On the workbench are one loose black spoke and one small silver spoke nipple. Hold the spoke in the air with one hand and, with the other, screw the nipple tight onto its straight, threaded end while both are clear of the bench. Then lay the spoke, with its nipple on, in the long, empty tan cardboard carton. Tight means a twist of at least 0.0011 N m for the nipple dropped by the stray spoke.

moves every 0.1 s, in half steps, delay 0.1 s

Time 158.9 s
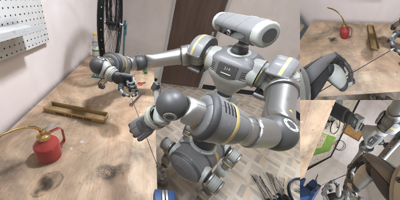C533 R493582377539527412592491538000t514531591i516544592m505536558r492534551l482533547e494582470 L506593348519574564585455526000t514467590i517457592m506463557r492466551l482466547e595566327

R498500500538530406500
R498500500538530406500
R498502500538528406500
R498500498536528405500
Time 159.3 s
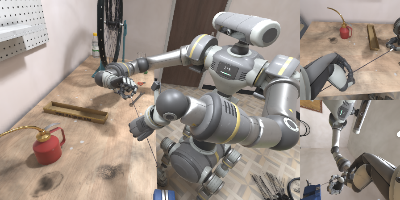C533 R492583377538527412565424505000t514531591i516544592m505536558r492534551l482533547e497588478 L506593348519574564585455526000t514467590i517457592m506463557r492466551l482466547e595566328

R500500500536528405500
R500502500539528404500
R498502500539530404500
R498502500538530406500
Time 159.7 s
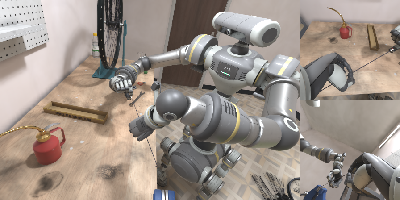C533 R492583377539527412496405469000t514531591i516544592m505536558r492534551l482533547e502590491 L506593348519574564585455526000t514467590i517457592m506463557r492466551l482466547e595566328

R498504500538528406500
R498504500538528406500
R500504500531522429500
R502504500515510466500
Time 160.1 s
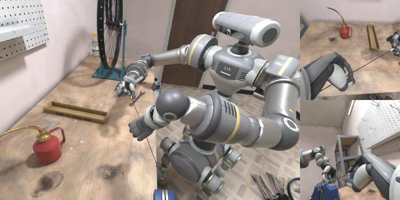C533 R492583377539526412431444453000t514531591i516544592m505536558r492534551l482533547e506589502 L506593348519574564585455526000t514467590i517457592m505463557r492466551l482466547e595566328

R500502500504504493500
R498500500
hold
hold
hold
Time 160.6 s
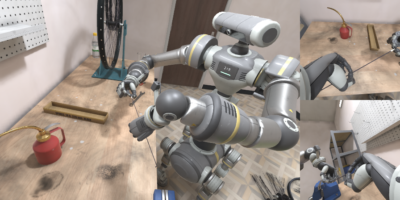C533 R492583377539527412426452453000t514531591i516544592m505536558r492534551l482533547e508591503 L506593348519574564585455526000t514467590i517457592m506463557r492466551l482466547e595566328

R498500498
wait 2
R500500500
hold
Ri500498500
Rt500501500i500499500
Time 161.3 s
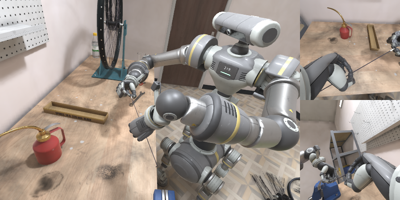C533 R492583377539527412426452453000t514531591i516544592m505536558r492534551l482533547e507591503 L506593348519574564585455526000t514467590i517457592m505463557r492466551l482466547e595566328

Rt500499500i500501500
hold
Rt500498500i500502500
hold
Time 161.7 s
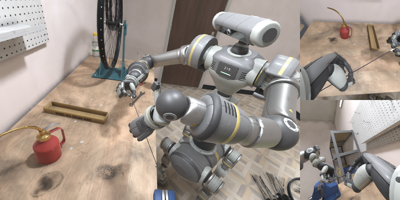C533 R492583377539527412426452453000t514530591i516545592m505536558r492534551l482533547e507591503 L506593348519574564585455526000t514467590i517457592m506463557r492466551l482466547e595566328

Rt500496500i499504500
Ri499506500m500500502r500500502l500500501
Rt500498500
hold
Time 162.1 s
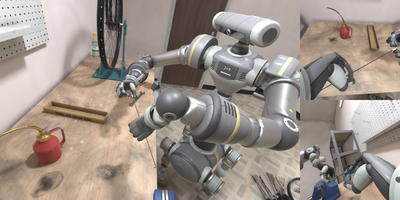C533 R492583377539527412426452453004t514526591i515550592m505536559r492534552l482533547e507591503 L506593348519574564585455526000t514467590i517457592m505463557r492466551l482466547e595566328

Rt500501500m500500502r500500502l500500501
Rl500500501
R500500500497498505500m500500502l500500501
R498498500484488539500i500500499r499500501l500500501
R498496500469478577500l500500501
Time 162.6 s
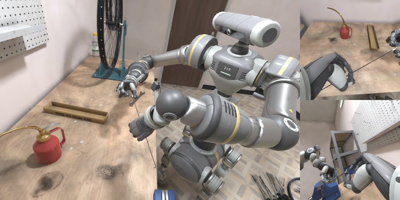C533 R492583377539526412427450453004t514527591i515552592m505536561r492534554l482533549e507590502 L506593348519574564585455526000t514467590i517457592m506463557r492466551l482466547e595566328

R498498500462472594500
R502500498461470596500
R504498499462470594500
R504498501462470594500
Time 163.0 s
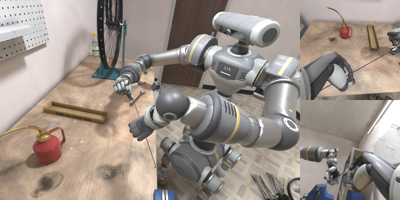C533 R491583377538527412484408465004t514527591i515552591m505536562r491534555l482533550e502588495 L506593348519574564585455526000t514467590i517457592m505463557r492466551l482466547e595566328

R504498501462470594500
R502498500462472594500
R502500500462472594500
R504500503462470594500
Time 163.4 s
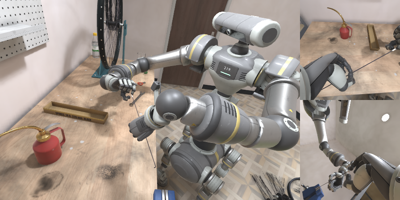C533 R492582377538527411556417499004t514527591i515552591m505536562r491534555l482533550e498589481 L506593348519574564585455526000t514467590i517457592m505463557r492466551l482466547e595566328

R504500503462470594500
R504500501462472594500
R504500501461472596500
R502500502463472597500
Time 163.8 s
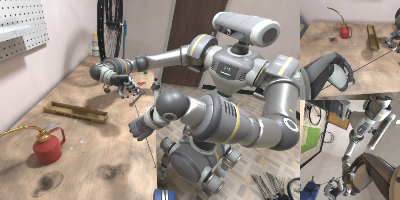C533 R493583377539526411592479534004t514527591i515552591m505536562r491534555l482533550e495583471 L506593348519574564585455526000t514467590i517457592m505463557r492466551l482466547e595566328

R502500502464472595500
R500502500462472594500e494470519
R500502500461472596500
R500502502461472596500
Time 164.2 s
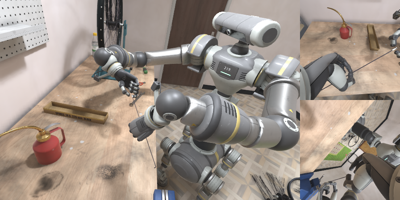C533 R493583377538527412570555547004t514527591i515552591m505536562r491534555l482533550e493577472 L506593348519574564585455526000t514467590i517457592m505463557r492466551l482466547e595566328

R500502502462472594500
R500504500462472594500
R498502500462472594500
R498502500462472594500
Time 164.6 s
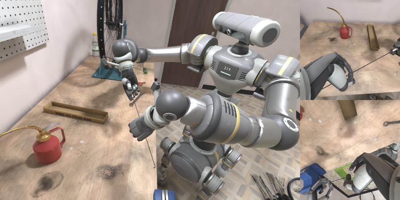C533 R493583377538527412502595530004t514527591i515552591m505536562r491534555l482533550e493574481 L506593348519574564585455526000t514467590i517457592m505463557r492466551l482466547e595566328

R498500500462472594500
R498500502462472594500
R496500501461472596500
R496500499459472596500 Lt501498499
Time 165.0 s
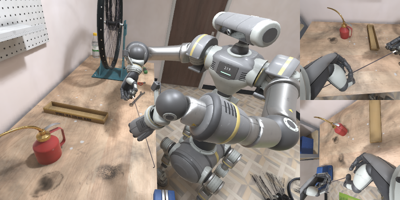C533 R492584377539527412434575494004t514527591i515552591m505536562r491534555l482533550e497574494 L506593348519574564585455526000t514467590i517457592m505463557r492466551l482466547e595566328

R496500497460472594500
R498498500463474586500
R500500500476484554500
hold
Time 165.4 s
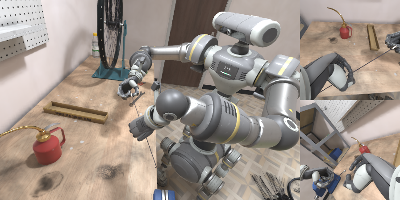C533 R492584377539527412408509462004t514527591i515552591m505536562r491534555l482533550e502577503 L506593348519574564585455526000t515467590i517457592m505463557r492466551l482466547e595566328

hold
hold
R500500500500500500500
hold
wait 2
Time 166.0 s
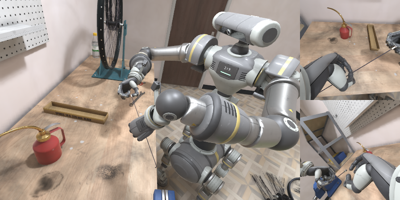C533 R492584377539526412408500460004t514527591i515552591m505536562r491534555l482533550e503578503 L506593348519574564585455526000t515467590i517457592m505463557r492466551l482466547e595566328

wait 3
R500496498502500500500e496488499
R500494498506500501500
R500490498507500504500
R502492498507500504500
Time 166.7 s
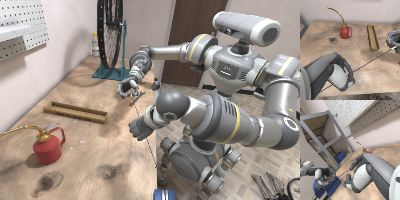C533 R492583377539529412408500460004t514527591i515552591m505536562r491534555l482533550e502576503 L506593348519574564585455526000t515467590i517457592m505463557r492466551l482466547e595566328

R500492498506500501500
R500494498506500501500
hold
hold
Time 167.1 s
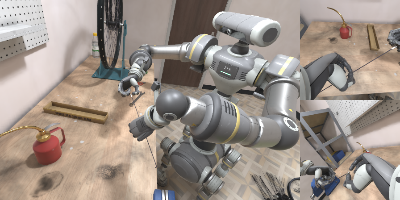C533 R492581377538534414408500460004t514527591i515552591m505536562r491534555l482533550e501574502 L506593348519574564585455526000t515467590i517457592m505463557r492466551l482466547e595566328

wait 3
Rt500503500i500497500
Rt500504500i500495500
Rt500504500
Rt500503500i500495500
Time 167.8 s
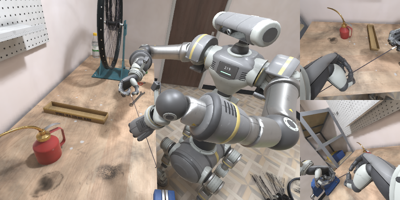C533 R492581377538534414408501460000t514530591i515549592m505536562r491534555l482533550e501574502 L506593348519574564585455526000t515467590i517457592m505463557r492466551l482466547e595566328

Rt500503500i500495500
Rt500503500
Rt500501499i500499499l501500500
Rt501501498i501499498m500500498r500500498l501500499
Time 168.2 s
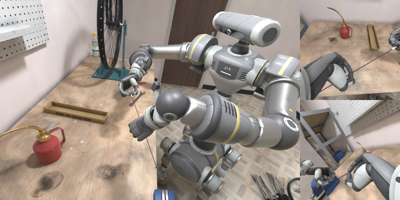C533 R492581377538534414408500460000t514532591i515546592m505536562r491534555l482533550e501574502 L506593348519574564585455526000t515467590i517457592m505463557r492466551l482466547e595566328

Rl501500498
Rt501503499i501497499m500500497r500500498
Rr500500498l500500498
hold
Ri500497499m500501498r500501498l500501499
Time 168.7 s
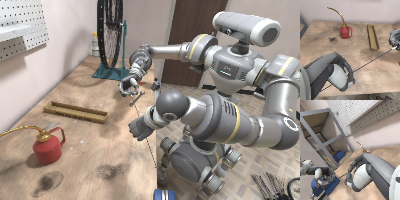C533 R492581377538534414408501460000t515532591i516546592m506536559r491534552l482533547e501574502 L506593348519574564585455526000t515467590i517457592m505463557r492466551l482466547e595566328

hold
hold
hold
R500500500508510479500
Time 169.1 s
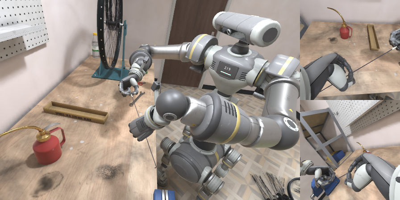C533 R492581377538534414408501460000t515532591i516545592m506537557r491535551l482534546e501574502 L506593348519574564585455526000t515467590i517457592m505463557r492466551l482466547e595566328

R500500500524524442500
R502500498534532415500
R504500499538534408500
R504500501538536406500
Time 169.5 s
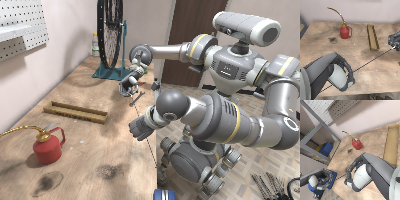C533 R492581377538533413415549482000t515532591i516545592m506537557r491535551l482534546e498573498 L506593348519574564585455526000t515467590i517457592m505463557r492466551l482466547e595566328

R504500501538536406500
R502500500540534408500
R502498498540534408500e480492439
R502498498538536408500
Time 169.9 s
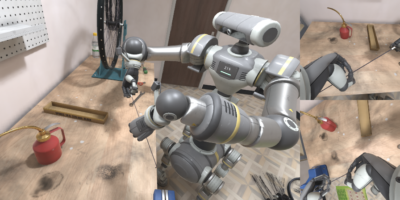C533 R493581377538534414469592522000t515532591i516545592m506537557r491535551l482534546e494573484 L506593348519574564585455526000t515467590i517457592m505463557r492466551l482466547e595566328

R502500500538536408500
R500498500538534406500
R500496498538534406500
R500498498538536408500
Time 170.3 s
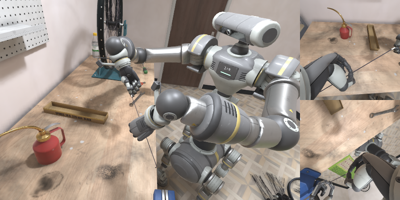C533 R493581377538534414543576549000t515532591i516545592m506537557r491535551l482534546e492573473 L506593348519574564585455526000t515467590i517457592m505463557r492466551l482466547e595566327

R500500498538536408500
R500498498538536408500
R498500498538536408500
R498500498538536408500
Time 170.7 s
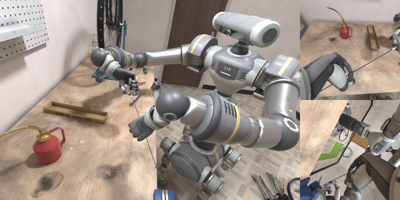C533 R493580377538534414589511544000t515532591i516545592m506537557r491535551l482534546e492577468 L506593348519574564585455526000t515467590i517457592m505463557r492466551l482466547e595566327

R498500500538536408500
R500500500538536408500
R500500500536536407500
R498500500536536407500e520516561
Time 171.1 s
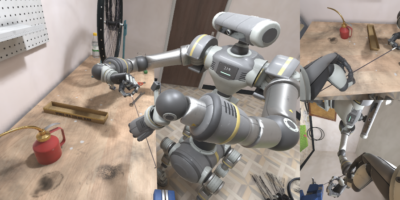C533 R493580376538534414579439511000t515532591i516545592m506537557r491535551l482534546e495584474 L506593348519574564585455526000t515467590i517457592m505463557r492466551l482466547e595566327

R498502500538536408500
R500502500538536408500
R500502500538536408500
R498502500538536408500
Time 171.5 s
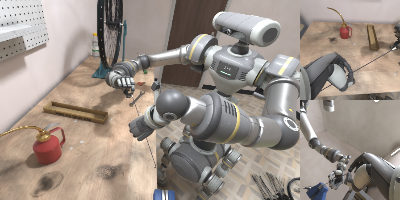C533 R492580376538534414518406471000t515532591i516545592m506537557r491535551l482534546e499587488 L506593348519574564585455526000t515467590i517457592m505463557r492466551l482466547e595566328

R498502500536538407500
R498502500538538408500
R498502500538536408500
R500504500529528430500
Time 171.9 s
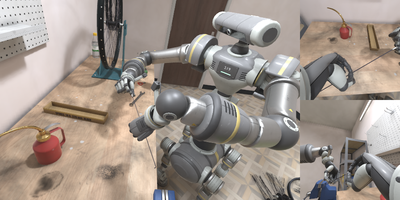C533 R492580376538534414445433450000t515532591i516545592m506537557r491535551l482534546e503584501 L506593348519574564585455526000t515467590i517457592m505463557r492466551l482466547e595566328

R500504502515514468500
R498502500504504493500
hold
hold
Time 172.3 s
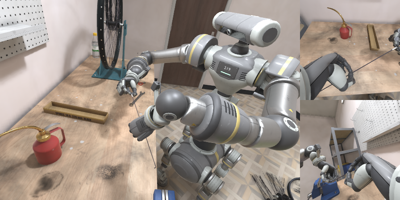C533 R492581377538534414427453450000t515532591i516545592m506537557r491535551l482534546e505584503 L506593348519574564585455526000t515467590i517457592m505463557r492466551l482466547e595566328

Rt500501499i500498499
Rt500500499i500499500
Rt500499500i500501500
Rt500499500
Rt500499500i500502500
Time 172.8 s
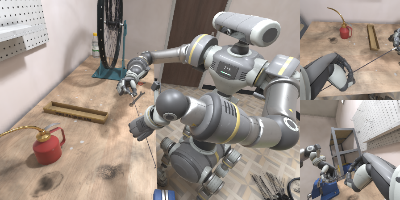C533 R492581377538534414427453450000t515531591i516545592m506537557r491535551l482534546e505584503 L506593348519574564585455526000t515467590i517457592m505463557r492466551l482466547e595566328

Rt500497500i499504500m500500501r500500501l500500501
Rt500496500i499506500m500500503r500500502
Rt500497500m500500504l500500501
R500498500m500499503r500500502l500500501
